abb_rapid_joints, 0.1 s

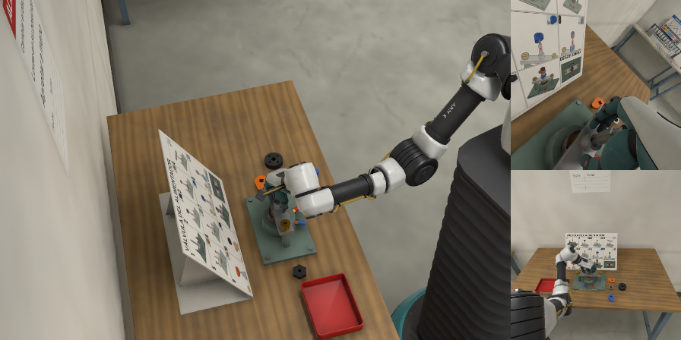R joints 30 3 69 -35 -98 85, 512 -365 112, 0 0 -100, -4 -100 0, 38, tips 15 21 124, 23 73 125, 6 73 125, -10 40 66, -21 39 60. Torso joints 447. Base. Camera 1062 681 1562, -28 -61 -74, -88 48 -5
MoveAbsJ [30.5,3.3,69.1,-34.9,-98.1,85.2], vmax, fine, tool0;
g_MoveTo 37.5;
Set_thumb [15.2,20.6,124.4];
Set_index [23.4,73.2,125.3];
Set_middle [6.0,72.9,124.8];
Set_ring [-9.9,40.4,66.2];
Set_little [-21.5,39.1,59.9];
Set_torso [446.5];
Set_base [0.0,0.0,0.0];

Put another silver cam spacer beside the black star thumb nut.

g_MoveTo 24.7;
Set_thumb [15.2,32.6,124.4];
Set_index [23.4,62.2,125.2];
Set_middle [6.0,61.9,124.8];
Set_ring [-9.9,40.6,65.7];
Set_little [-21.1,39.2,60.2];
Set_base [0.0,0.1,0.0];
